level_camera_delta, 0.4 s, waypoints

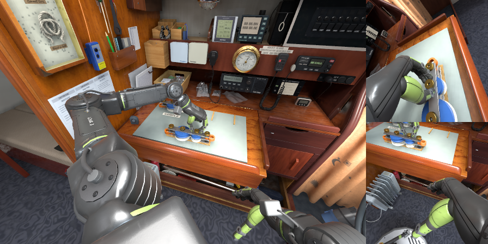R 155 463 165, -51 86 5, 29 12 95, 96, tips 15 -12 123, 21 106 124, 4 106 125, -13 107 122, -28 104 102. L 65 455 511, 0 100 0, -100 0 -2, 17, tips 15 -30 124, 24 -62 125, 6 -62 125, -10 -43 56, -22 -41 51. Base. Head 59 38. Camera 527, 0 62 78, 100 0 0

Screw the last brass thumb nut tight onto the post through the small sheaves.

R500500500500500500500 L501501500500593500485t500488497i499506498m500505498r499500500l500500500 B500500500
